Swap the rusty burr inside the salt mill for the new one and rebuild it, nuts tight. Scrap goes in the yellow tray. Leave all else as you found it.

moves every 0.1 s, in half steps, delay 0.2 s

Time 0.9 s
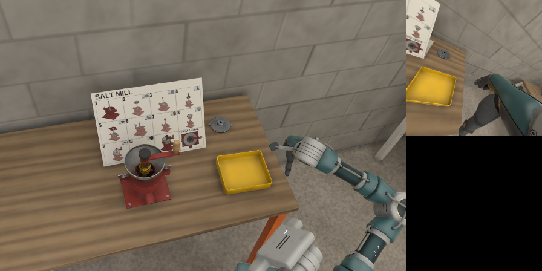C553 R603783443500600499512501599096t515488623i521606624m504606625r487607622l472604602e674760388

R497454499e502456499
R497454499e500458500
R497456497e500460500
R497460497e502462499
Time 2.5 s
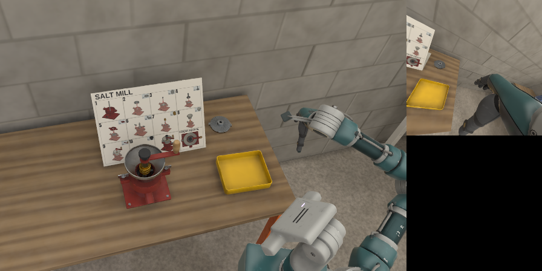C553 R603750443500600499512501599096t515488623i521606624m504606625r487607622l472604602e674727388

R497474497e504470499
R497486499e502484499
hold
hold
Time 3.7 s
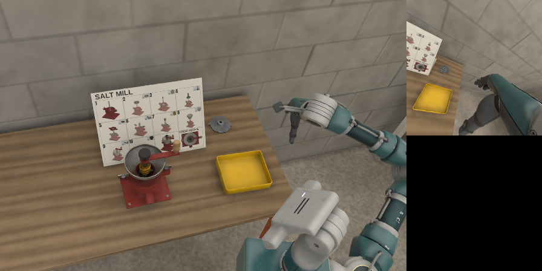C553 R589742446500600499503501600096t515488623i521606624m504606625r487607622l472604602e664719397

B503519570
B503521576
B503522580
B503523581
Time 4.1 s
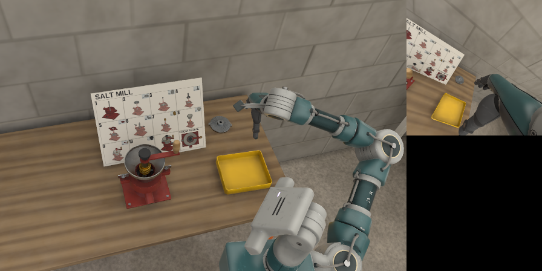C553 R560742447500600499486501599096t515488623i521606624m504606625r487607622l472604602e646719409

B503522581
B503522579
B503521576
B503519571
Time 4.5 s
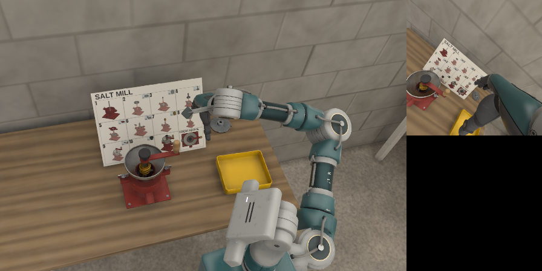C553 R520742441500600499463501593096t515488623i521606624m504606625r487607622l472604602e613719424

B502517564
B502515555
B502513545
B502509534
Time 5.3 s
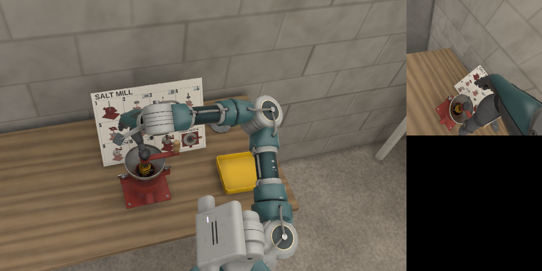C553 R475742421501600500438501579096t515488623i521606624m504606625r487607622l472604602e565719432

hold
hold
hold
hold
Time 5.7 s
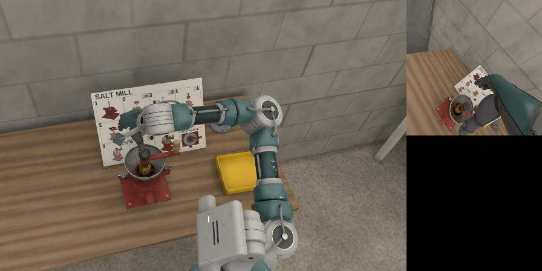C553 R476742421500600499438501579096t515488623i521606624m504606625r487607622l472604602e565719432

Ri501500500m501500500r500484501l500495502
Ri502500500r500456492l502471507
Ri502500500m502500500r502438465l506442491
Rr503453448l507442463
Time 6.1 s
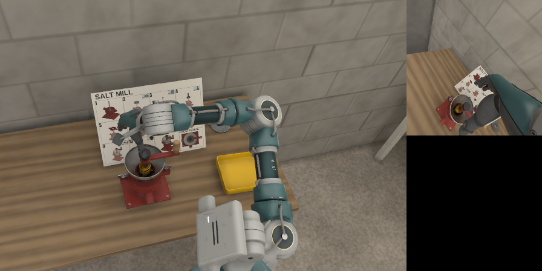C553 R476742421500600500438501579096t515488623i522605624m505606625r487586622l472594606e565719432

Rr502479458l505468455
Rr501497481l501493470
Rl500501487
Rr500500498
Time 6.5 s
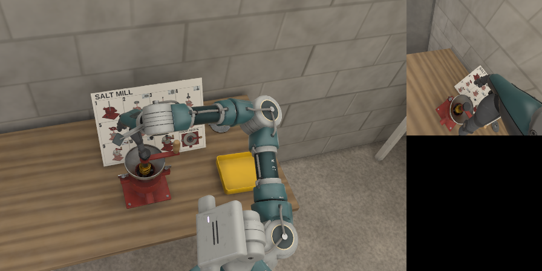C553 R475742421500600500438501579096t515488623i523606624m506606625r490539570l479538565e565719432

Rr500501496e509482495
Re521458486
Rr500500498e527442480
Re524444479
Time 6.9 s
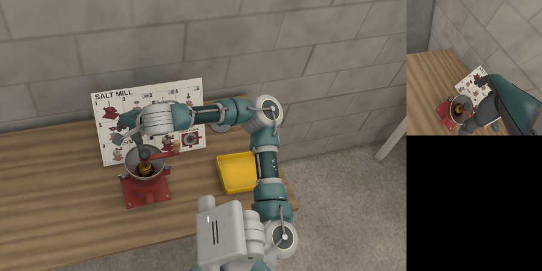C553 R475742421501600500438501579096t515488623i523606624m506606625r490540567l479539560e565717431

Re521444476
Re520444472
R499498496e519444468
Re516448467
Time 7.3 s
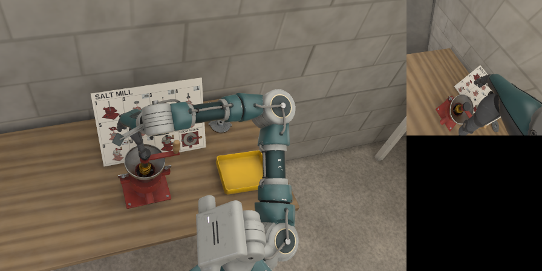C553 R476742421501600500438501579096t515488623i523606624m506606625r490540566l479539560e570705427

Re511464477
hold
hold
hold
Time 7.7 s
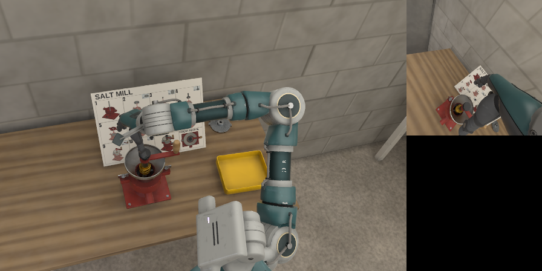C553 R476742421501600500438501579096t515488623i523606624m506606625r490540566l479539560e573694420

R501508504500514500500t500505501i500492501m500495500
R504518511500528500500t500510501i500486501m500489500
R503524516500536500500t500511501i501486501m500488500
R502524518500536500500t500513500i501489500m500488500
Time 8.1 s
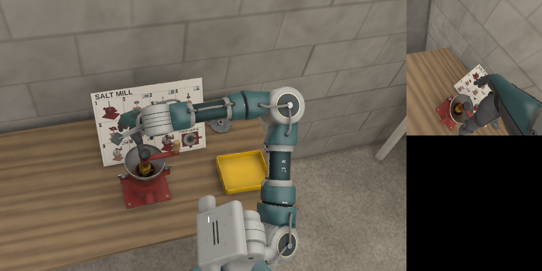C553 R476744423501600499446501584091t515493624i523597626m506601625r490540566l479539560e572694420

R504524518500536500500t500512500i500489500m500488500e477492493
R504524518500536500500t500512500i500491500m500488500
R503522516502536499500t500506500i500496500m500495500
R503524516502536499500t500505500i500498500m500495500
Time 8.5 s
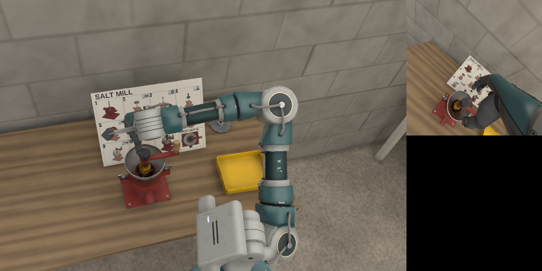C553 R477749427500600499467501594064t515507624i524584626m506587625r490540566l479539560e568694420

R503524516500536500500t500503500i500497500m500498500r500501500l500501499
R504524518500536500500t501514499i499492499m500492499r500501498l500501498
R504524518500536500500t500503500i500498500m500498500r500501500l500500499
R503524516500536500500t500498500i500502500m500501500l500500501
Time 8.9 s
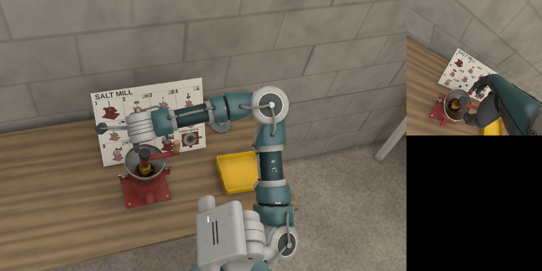C553 R478755431500600499496501600048t515515624i524578625m506580625r490540566l479539559e561694419

R504524518500536500500r500500501e469504496
R504524518501536497500
R503522516502536499500i500501500
R503524516500536500500
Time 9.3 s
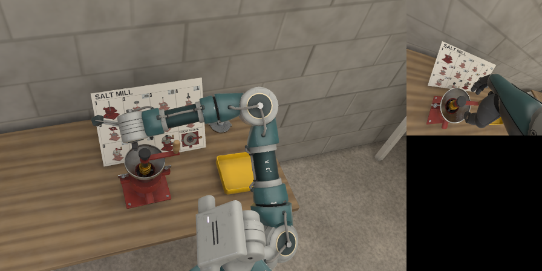C553 R478759435500600499518501598050t515514624i524579625m506580625r490541566l478539560e557695419

R504524518500536500500
R504524518500536500500
R503520516500534500500
R504518511500528500500
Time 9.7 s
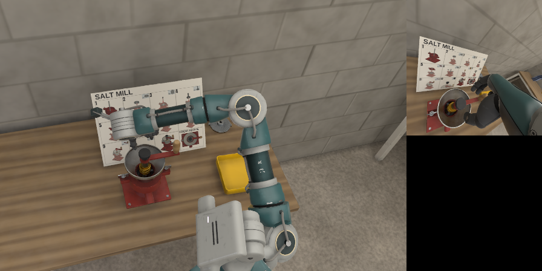C553 R479764439500600500543500590052t515514624i524580625m506581625r490541566l478539560e551697419

R502510506500516500500
hold
hold
hold
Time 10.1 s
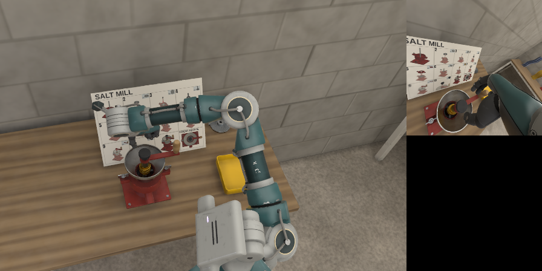C553 R480767442500600499558501582052t515514624i524580625m506581625r490541566l478539560e547700419

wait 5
R500498494
hold
hold
hold
R503516497e496502499
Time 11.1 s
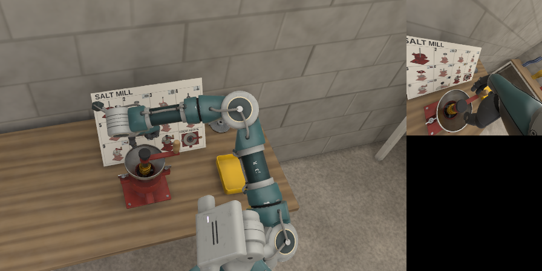C553 R480767441499600499558501582052t515514624i524580625m506581625r490541566l478539560e547700419

R506534498
R509550497501500497500
R511556496
R509548497
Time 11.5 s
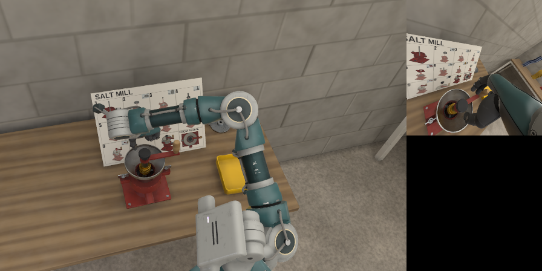C553 R480772441500600500557501582052t515514624i524580625m506581625r490541566l478539560e546701420

R506530498
R503514497
hold
hold
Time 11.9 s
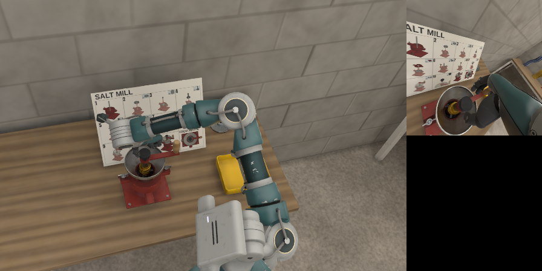C553 R482780442500600500558500582052t515514624i524580625m506581625r490541566l478539560e546704422

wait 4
R497514497
R497528497503502501500
R497530497
R499522496
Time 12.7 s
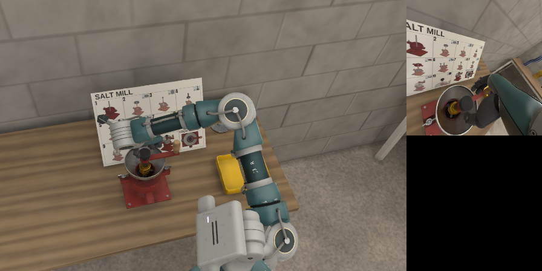C553 R482783441500600500558500582052t515514624i524580625m506581625r490541566l478539560e545706422

R499512496
hold
hold
Rt500503500i500497500m500497500
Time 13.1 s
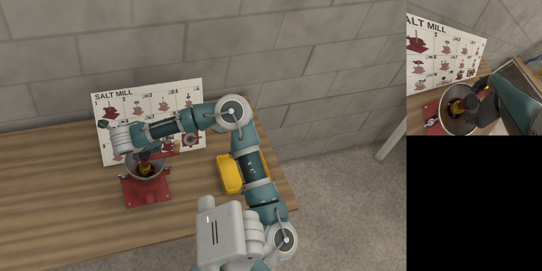C553 R482787441500600501558499581052t515514624i524580625m506581625r490541566l478539560e545708423

Rt500505500i500495500m500495500
Rt500505500i500495500
Rt500504500i500495500m500495500
Rt500504500i500495500m500495500
Rt500504500i500495500m500495500
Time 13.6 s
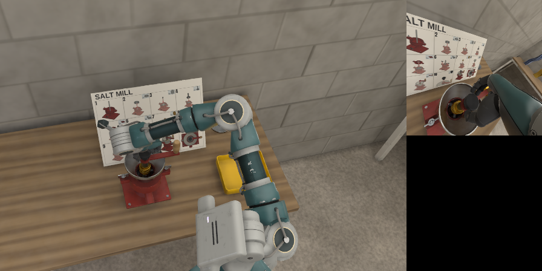C553 R482787441500600501558499581041t515518624i524574625m506575625r490541566l478539560e545708423

Rt499504500i500495500m500495500
Rt499504500i500495500m500495500
Rt500505499i500497499m500498499l501500499
Rt501517496i499492498m500493497r500500497l501500498
Rt503528491i498487496m500488495l501500497
Rt503530490i498485496m500486495r500500497
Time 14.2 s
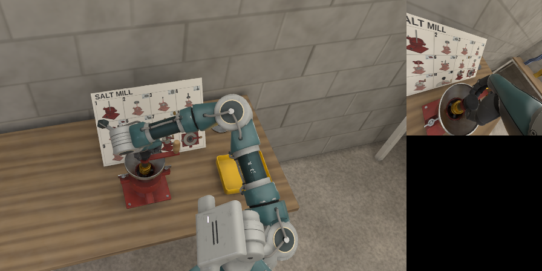C553 R482787442500600501558499581033t515522624i524570626m506570625r490541566l479539559e545708423

Rt503530490i498483495m500485495r500500497l500500497
Rr500500497
Rr500500497l500500498
Rr500500497l501501498
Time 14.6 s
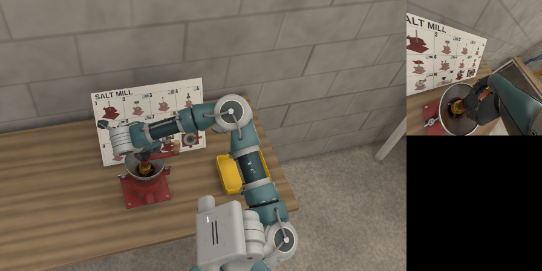C553 R482787441500600501558499581030t516524624i524569625m506570625r490540562l479539556e544708423

hold
R501500497500492500500r500501497l500501498
R501500497500454500500e532488506
R499500498500412500500
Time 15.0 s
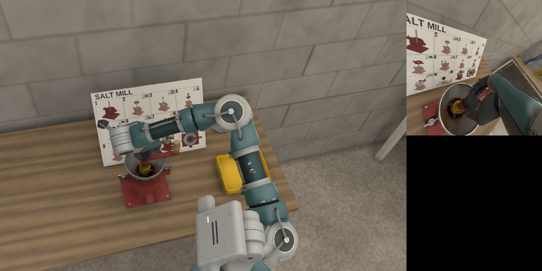C553 R482787441500600501558499581030t516524624i524569625m506570625r490540559l479540553e545708423

R499498498500388500500t500530490r499501499l500501499e589490518
R495500498500384500500t495531489e605516527
R496500495502384499500
R499500496501386502500r500501499l500500499
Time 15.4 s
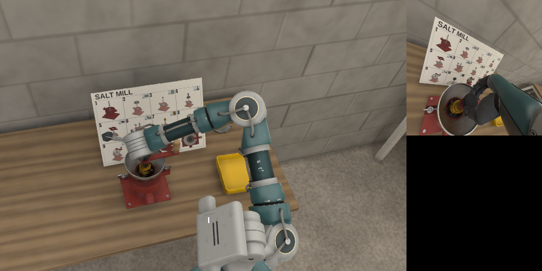C553 R482787442500600500501500600030t520523624i524569625m506568625r490542557l478541552e561707427

R501500496501394502500
R501500497501402502500
R501500497500410500500
R499500498500420500500e537524504
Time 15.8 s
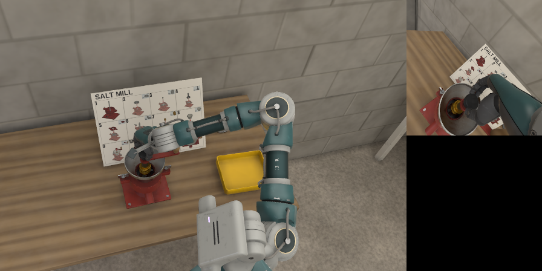C553 R482787441500600500430500571030t516524624i524569625m506569625r490543556l478542551e581714430

R499500498501428502500
R499500498501428502500e518564515
R499500498500424500500e514592521
R500500500500422500500
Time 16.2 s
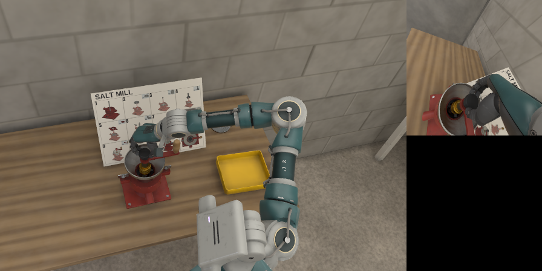C553 R482787441500600501402500522030t516524624i524569625m506569625r490543556l478542551e587721432

R500500500499416498500
R499500498499406498500
R500500500499398498500
R500500500499392498500e408524504
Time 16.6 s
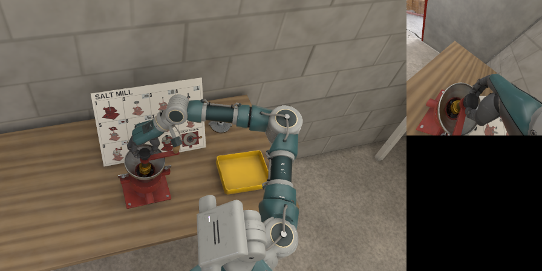C553 R482787441500600501404500473030t516524624i524569625m507569625r490543556l478542551e584732434

R499500498499386498500
R499500498499384498500
R499500498499396498500t500520495i498489498m499490497e389500486
R501500497501436497500t500505499i500497499m500497499
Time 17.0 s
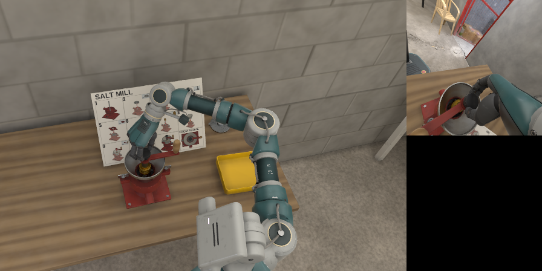C553 R482787441499600501449501414030t516524624i524569625m507570625r490543556l478542551e567738435

R501500497501482497500t500499500i500501500m500501500
R501500497499522498500t499498500
R501500497499548498500t499498500i500501500m500501500
R501500497499558498500t499498500i500502500m500502500
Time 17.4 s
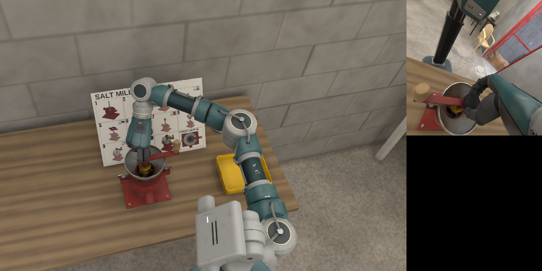C553 R482787441499600501492501400034t517523624i525571626m506572625r490543556l478542551e555738434

R501500496499568498500t499494500i499506500m500506500r500499502l500499501e564498507
R499498496500588500500i499506499m500506499r500497503l501497503
R501496496501604502500t499496500i499504500m500504500r500498506l501498505e600488501
R502496495499612503500i500501500m500501500r500499504
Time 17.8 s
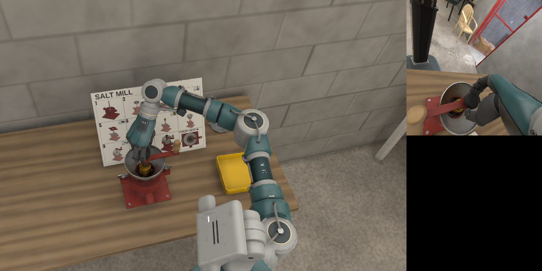C553 R482787442500600501450501413042t516518624i524576626m506576626r490542557l478541551e569738436

R502498493497608503500i500499500m500499500r500500503l500500502e574456489
R497498492497596503500r500500502l500500502
R497496492499584503500r500500502
R498498494500578500500r500500502
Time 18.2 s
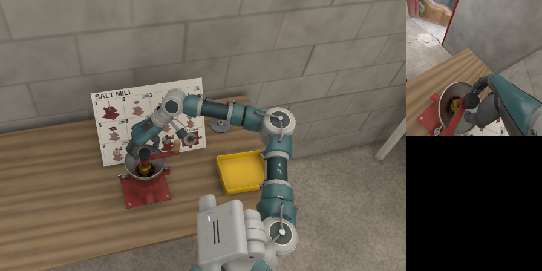C553 R482787442500600501404500472047t515516624i524578625m506578625r490540562l478539556e585730434

R501498496500576500500r500500502l501500502
R500500494498574501500r500500502
R499500496500576500500r500500502e485490501
R499500498500586500500l500500501e472520510
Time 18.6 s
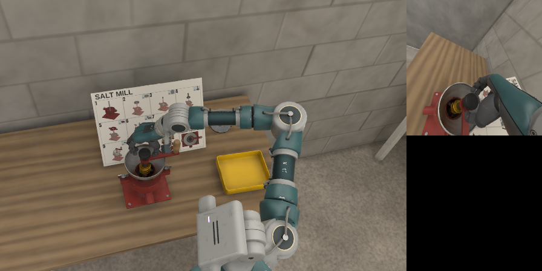C553 R482787441500600500404500527047t515516624i524577625m506578625r490540565l479539558e587722432

R499498498500598500500
R499500498500608500500
R497498497500614500500
R497500497500616500500e394488494
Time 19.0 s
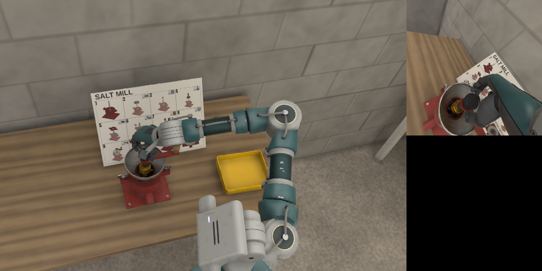C553 R482787442500600500439500579047t515516624i524577625m506578625r490540566l479539559e577723433

R499500496499616498500t500502500i500499500m500499500e389482486
R501498497499616498500t500505500i500495500m500495500
R501498496499612498500e400488475
R502500495499580498500t500504500i500495500m500495500e431484478
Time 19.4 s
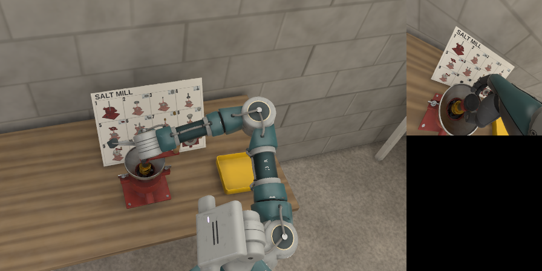C553 R481787442499600500516500599045t515517624i524577625m506577625r490540566l479539559e556720431

R501498496499540498500t500504500i500496500m500495500
Ri500496500m500495500
R501500496499502498500t499500500i500496500m499500500
Rt500502500i500499500m500499500
